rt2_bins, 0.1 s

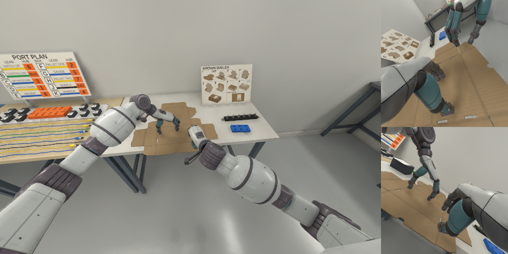R 634 -78 920, 47 6 -88, 87 11 48, 37, tips 22 29 153, 30 87 154, 6 87 154. L 757 63 885, -1 0 -100, -20 98 0, 87, tips 21 -4 153, 30 -112 154, 6 -112 155. Base. Head -7 45. Camera 177 -11 1481, 70 -8 -71, -12 -99 0

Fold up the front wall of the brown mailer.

0 120 133 127 129 127 122 175 128 128 128 128 128 128 128 128 128 128 128 124 128 128 128 68 128 128 128 128 128 128 128 128 128 128 128 128 128 128
